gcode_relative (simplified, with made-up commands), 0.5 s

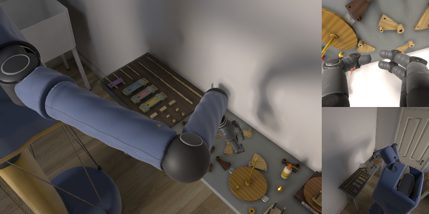R 736 -599 895, 44 -32 -84, 56 83 -3, 17, tips 0 -21 158, 15 18 159, -15 18 159. Base. Camera 57 -1063 2033, 34 56 -75, 82 -57 -5

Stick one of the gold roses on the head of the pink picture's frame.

G91 G1 X-42.9 Y77.8 Z-2.1 A4.0 B6.2 C26.6 S13.9
M100 (thumb) 0.0 2.7 0.5
M100 (index) 0.0 -0.3 0.5
M100 (middle) 0.0 -0.4 0.5
